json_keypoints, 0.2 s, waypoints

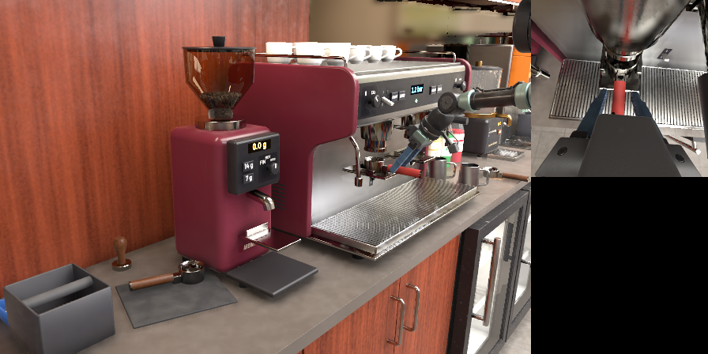R 485 -351 225, 58 0 -82, 0 -100 0, 46. Camera -153 941 586, 64 -71 -27, -74 -67 0
{"arm": {"points": [415.5, -350.7, 323.1, 484.5, -317.7, 225.1, 484.5, -383.4, 224.9]}}

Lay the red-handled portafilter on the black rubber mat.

{"arm": {"points": [422.5, -350.5, 317.0, 491.8, -317.9, 219.0, 491.6, -383.5, 219.0]}}
